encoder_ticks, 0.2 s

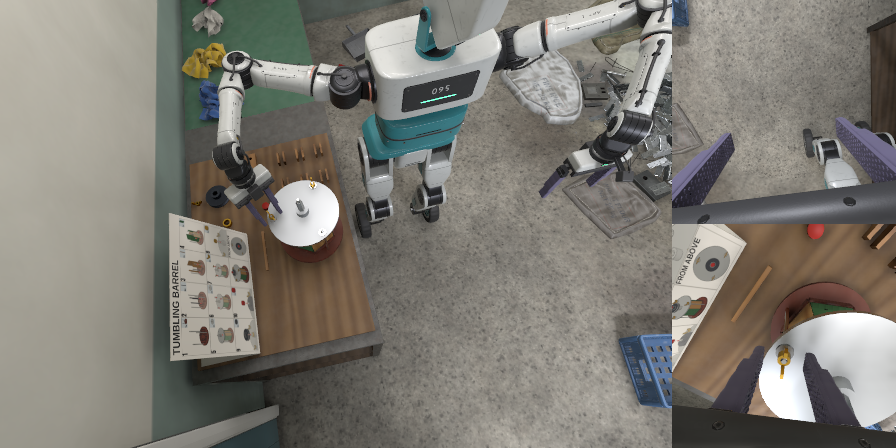R joints 79 118 -76 111 -74 79 -37, 280 -545 208, 24 13 -96, -49 87 0, 50. L joints -35 131 32 108 120 -72 36, 428 311 240, 0 0 -100, 0 -100 0, 128. Torso joints 393. Base. Camera 785 -353 1163, -41 0 -91, 21 97 -10
2942,3394,1178,3308,1202,2944,1625,50,1653,3542,2414,3271,3410,1229,2460,128,393,0,0,2048

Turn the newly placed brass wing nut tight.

2942,3394,1179,3308,1201,2944,1625,50,1654,3542,2414,3271,3410,1229,2460,128,393,0,0,2048
